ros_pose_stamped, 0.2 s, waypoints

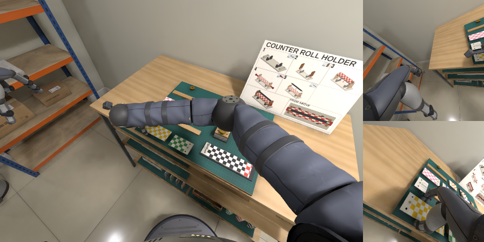R 528 108 31, 2 -2 -100, 82 -57 2, 53, tips 15 12 124, 24 80 125, 6 80 126, -10 40 66, -21 39 59. L 449 414 271, 0 0 -100, -100 0 0, 96, tips 15 12 123, 23 -106 124, 6 -106 125, -10 -40 67, -21 -39 60. Base. Head -3 51. Camera 126 -4 561, 63 -4 -78, -6 -100 0
right_pose: {position: {x: 0.5279, y: 0.1075, z: 0.0307}, orientation: {x: 0.885, y: 0.466, z: 0.005, w: 0.011}}
right_gripper: {position: 0.0529}
right_thumb: {thumb_x: 0.0148, thumb_y: 0.0124, thumb_z: 0.1245}
right_index: {index_x: 0.0240, index_y: 0.0802, index_z: 0.1255}
right_middle: {middle_x: 0.0063, middle_y: 0.0803, middle_z: 0.1256}
right_ring: {ring_x: -0.0098, ring_y: 0.0403, ring_z: 0.0656}
right_little: {little_x: -0.0212, little_y: 0.0392, little_z: 0.0589}
left_pose: {position: {x: 0.4490, y: 0.4140, z: 0.2706}, orientation: {x: -0.707, y: 0.707, z: 0.001, w: 0.000}}
left_gripper: {position: 0.0960}
left_thumb: {thumb_x: 0.0151, thumb_y: 0.0123, thumb_z: 0.1230}
left_index: {index_x: 0.0232, index_y: -0.1056, index_z: 0.1243}
left_middle: {middle_x: 0.0059, middle_y: -0.1062, middle_z: 0.1253}
left_ring: {ring_x: -0.0099, ring_y: -0.0400, ring_z: 0.0665}
left_little: {little_x: -0.0210, little_y: -0.0391, little_z: 0.0600}
base: {forward: 0.0000, left: 0.0000, turn_left: 0.000}
head: {pan: -0.059, tilt: 0.891}

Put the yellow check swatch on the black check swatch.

right_pose: {position: {x: 0.5280, y: 0.1078, z: 0.0335}, orientation: {x: 0.884, y: 0.467, z: 0.005, w: 0.011}}
right_gripper: {position: 0.0372}
right_thumb: {thumb_x: 0.0159, thumb_y: 0.0244, thumb_z: 0.1230}
right_index: {index_x: 0.0230, index_y: 0.0743, index_z: 0.1250}
right_middle: {middle_x: 0.0063, middle_y: 0.0743, middle_z: 0.1241}
right_ring: {ring_x: -0.0098, ring_y: 0.0403, ring_z: 0.0631}
right_little: {little_x: -0.0202, little_y: 0.0391, little_z: 0.0560}
left_thumb: {thumb_x: 0.0150, thumb_y: 0.0120, thumb_z: 0.1231}
left_index: {index_x: 0.0226, index_y: -0.1056, index_z: 0.1242}
left_middle: {middle_x: 0.0055, middle_y: -0.1062, middle_z: 0.1253}
left_ring: {ring_x: -0.0099, ring_y: -0.0402, ring_z: 0.0663}
left_little: {little_x: -0.0214, little_y: -0.0392, little_z: 0.0602}
